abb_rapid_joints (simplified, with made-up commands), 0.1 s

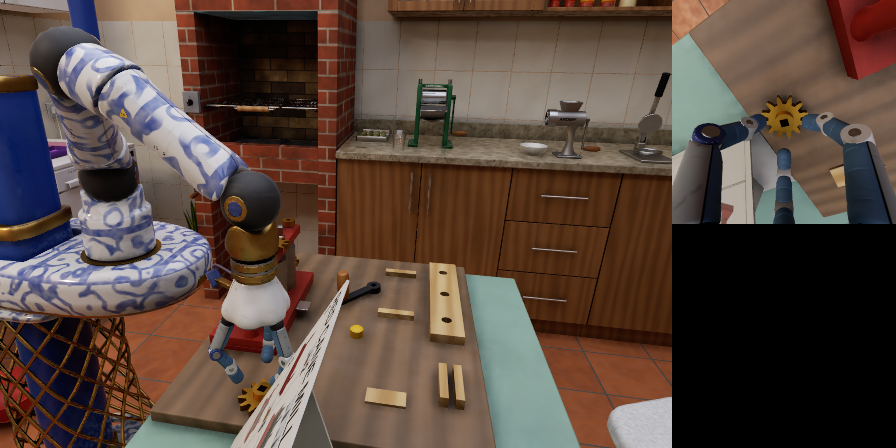R joints 62 45 41 91 -34 57 -43, 481 -286 77, 0 0 -100, 84 54 0, 47, tips 0 -31 146, 27 16 146, -27 16 147. Torso joints 525. Base. Camera 688 -783 496, -18 92 -35, 98 20 1
MoveAbsJ [61.7,45.3,40.9,91.4,-34.0,56.6,-42.8], v10, fine, tool0;
g_MoveTo 46.9;
Set_thumb [0.0,-31.2,146.5];
Set_index [27.2,16.1,146.1];
Set_middle [-27.3,15.9,146.6];
Set_torso [525.0];
Set_base [0.0,0.0,0.0];

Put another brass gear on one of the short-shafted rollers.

MoveAbsJ [61.5,45.6,40.7,91.5,-34.2,56.1,-42.6], v20, fine, tool0;
g_MoveTo 45.4;
Set_thumb [0.0,-28.8,146.5];
Set_index [25.7,15.2,146.1];
Set_middle [-25.4,14.4,146.6];
Set_base [0.2,-0.2,0.0];
